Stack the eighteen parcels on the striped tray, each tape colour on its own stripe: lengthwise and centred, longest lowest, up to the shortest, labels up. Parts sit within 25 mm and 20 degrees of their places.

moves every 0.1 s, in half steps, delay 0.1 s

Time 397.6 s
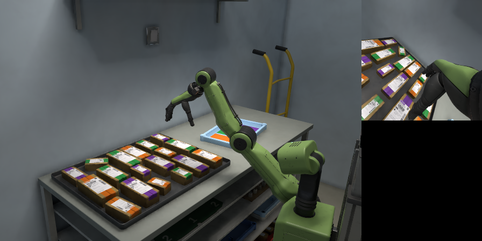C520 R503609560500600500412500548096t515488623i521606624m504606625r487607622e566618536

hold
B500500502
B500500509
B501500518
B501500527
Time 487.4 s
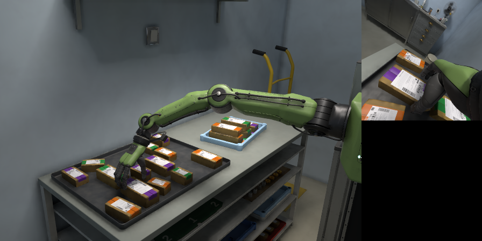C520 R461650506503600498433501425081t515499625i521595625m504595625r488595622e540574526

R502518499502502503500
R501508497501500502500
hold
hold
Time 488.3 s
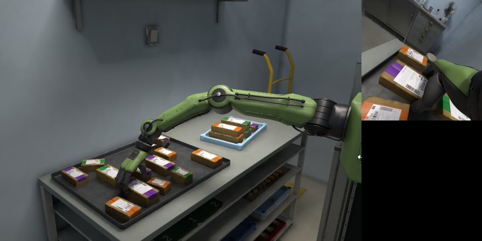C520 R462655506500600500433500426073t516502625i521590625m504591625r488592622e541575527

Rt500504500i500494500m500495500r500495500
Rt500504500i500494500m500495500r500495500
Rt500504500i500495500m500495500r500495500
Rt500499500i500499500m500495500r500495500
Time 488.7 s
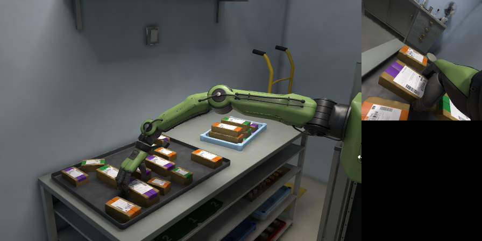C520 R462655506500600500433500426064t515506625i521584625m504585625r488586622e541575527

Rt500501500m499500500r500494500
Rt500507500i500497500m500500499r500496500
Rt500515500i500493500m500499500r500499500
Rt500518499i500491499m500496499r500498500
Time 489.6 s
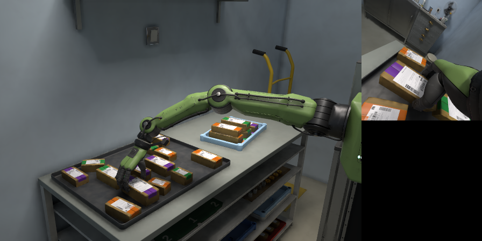C520 R462652506503600498433500425060t516507625i521583625m504583625r488582621e540575526

R517432543496480493500
R531444572496470497500
R543454589498464501500
R551460591497462504500
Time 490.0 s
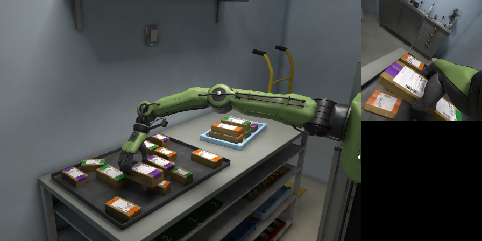C520 R464640512508600496442501418060t516507625i521583625m504583625r488582621e541575527

R552464585498464505500
R552468576500468504500
R547474563502472503500
R540480551502478503500
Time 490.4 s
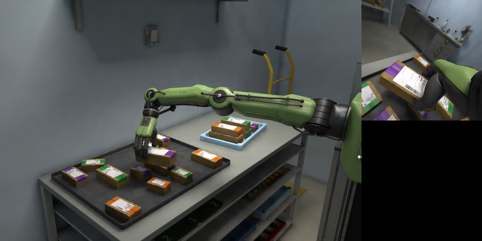C520 R475631533505600497468498405060t516507625i521582625m504583625r488582621e543579531

R531486535499484503500
R523490524499488503500
R513494511
hold
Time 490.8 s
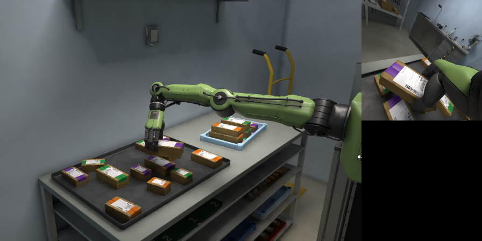C520 R481627541502600497480497402060t516507625i521582625m504583625r488582621e544581534

hold
R502498499502500499500
R500498500 B494500499
B483500498
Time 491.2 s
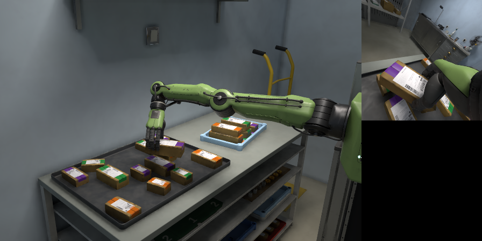C520 R482627542502600497481498402060t516507625i521582625m504583625r488582621e544581534

B471500497
R506498506 B460500496
B450500494
B442500493
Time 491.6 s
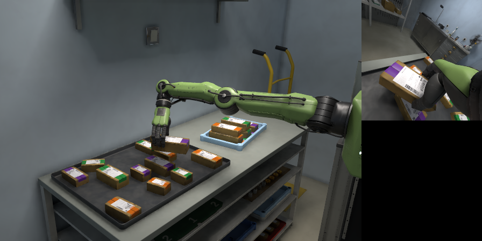C520 R489627552503600498480498402060t516507625i521582625m504583625r488582621e551581544

B437500492
B434500492
B434501491
B435501491
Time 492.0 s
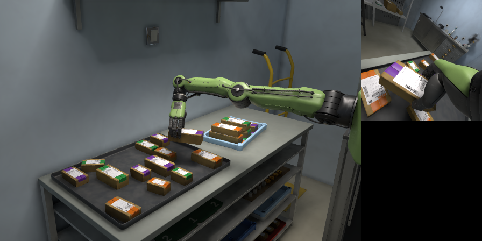C520 R506627577502600498478498402060t516507625i521582625m504583625r488582621e567581567

B439500493
B445500495
B453500493
B463500494
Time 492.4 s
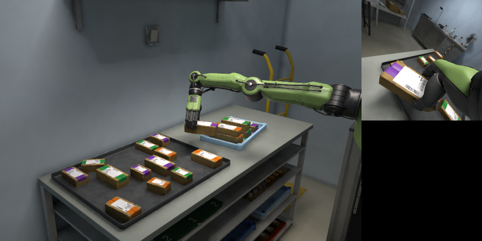C520 R523627602502600497476498403060t516507625i521582625m504583625r488582621e585581590

B474500496
Rt499516499r500497500 B486500498
B492500495
B485500485
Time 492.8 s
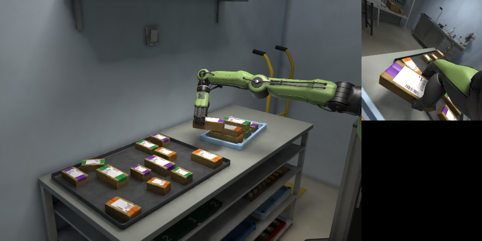C520 R532627614502600497474498403060t516507625i521582625m504583625r488582621e593581601

B471501469
R509496511 B456502455
B446503445
B441503442
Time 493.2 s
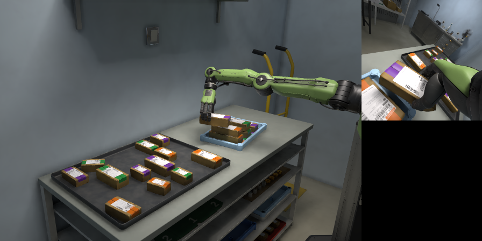C520 R541628630503600498469499405060t515507625i521582625m504583625r488582621e605581619

B443503444
R501498497 B450502451
B462502461
B476501475
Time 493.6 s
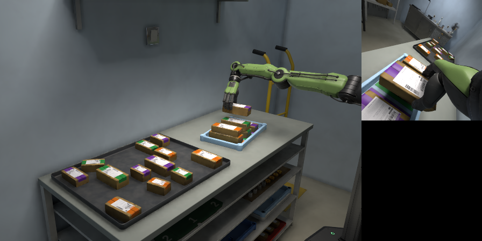C520 R576627675501600497453498412060t515507625i521582625m504583625r488582621e636581652

R493498492
hold
hold
hold
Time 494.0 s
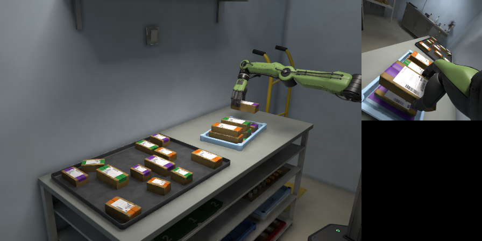C520 R589627689501600497448498415060t515507625i521582625m504583625r488582621e644581659

hold
hold
hold
R499516498
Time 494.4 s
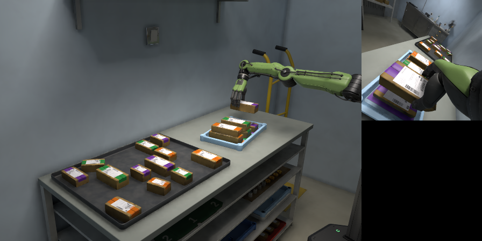C520 R589627689501600497448498415060t515507625i521582625m504583625r488582621e644581659

R502534499
R503550501
R502554499
R501552497501500502500
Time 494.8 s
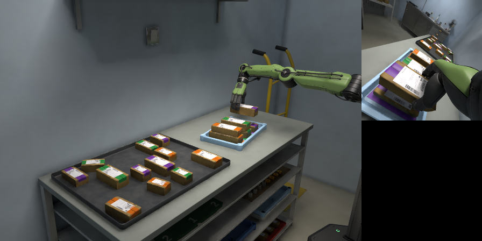C520 R589634689502600497448498415060t515507625i521582625m504583625r488582621e646582660

R501544497
R502536499501502502500
R502528499501502502500
R500520500
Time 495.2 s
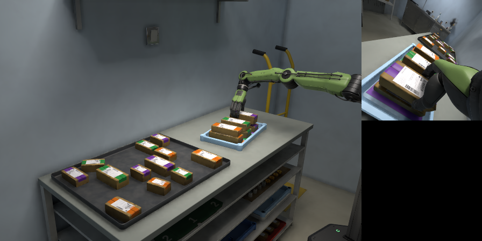C520 R590644688501600498448498415060t515507625i521582625m504583625r488582621e648584662

R500512500501500502500
hold
R502504499
hold
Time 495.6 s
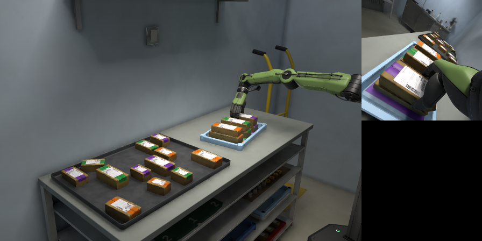C520 R590647688500600498447498415060t515507625i521582625m504583625r487582621e648585663

hold
R500502500t500512500i499493500m500497500r501498500
R500500500t500504500i500498500m500499500r500499500
R500498500t500499500i500501500m500501500r500501500
R500496500t500498500i500502500m500502500r500502500
R500484500t500497500i500503500m500503500r500504500
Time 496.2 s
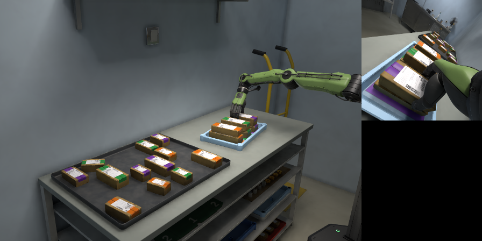C520 R589647688500600498447499415063t515506624i521583625m504584625r488583621e648585663

R500468500499498498500t500496500i500504500m500504500r500504500
R500448500498498497500t500493500i500509500m500509500r500510500
R498436497496500497500t500496500
R480436484495506496500
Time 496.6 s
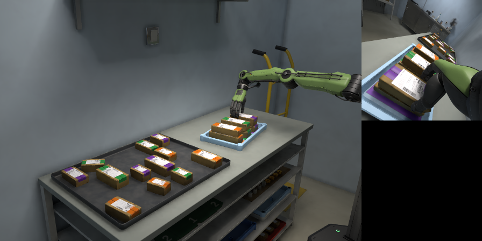C520 R589642688501600498448498415070t515503625i521587625m504587625r488587622e647583662

R458446466497512495500
R438470450498518492500
R427494440498524492500
R426508433499526494500
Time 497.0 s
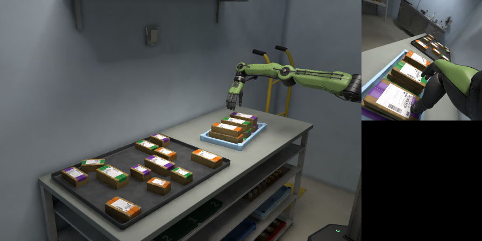C520 R582630682504600495441499419080t515499624i521594625m504594625r488595622e642579658

R428512433497526495500
R436512435498524497500
R445510439499522498500
R456508449499518498500
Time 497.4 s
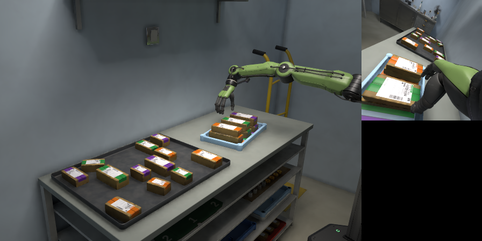C520 R567632668508599492427501432080t515499624i521594625m504594625r488595622e638574653

R465506458499516498500
R475506471500512500500
R484504479500508500500
R492502490
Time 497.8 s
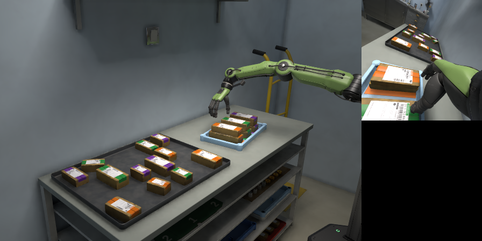C520 R559633659509599491420502440080t515499624i521594625m504594625r488595622e636571650

R498500497
hold
hold
B503500502
B510500505
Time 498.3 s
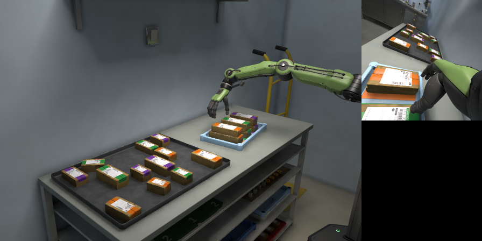C520 R558633658508599491419502442080t515499624i521594625m504594625r488595622e635570649

B522500509
B534500512
B544500514
B552500518
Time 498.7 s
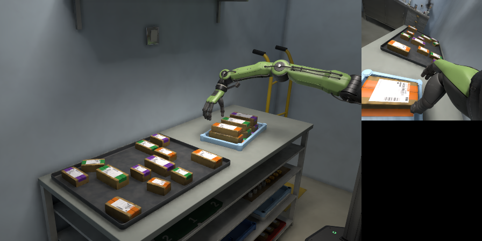C520 R548633646509599491421501439080t515499624i521594625m504594625r488595622e626570641

B560501523
R498500497 B564501527
B567501528
B568501529
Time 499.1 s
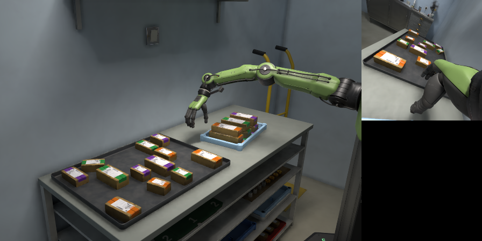C520 R523633617509599492426501433080t515499624i521594625m504594625r488595622e601570618

R502498499 B566501529
B562501528
B556501526
B548500523
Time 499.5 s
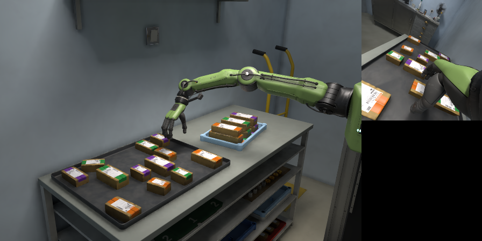C520 R497634581510599493432502427080t515499624i521594625m504594625r488595622e575570588

B539500518
R503498505 B528500514
B517500510
hold
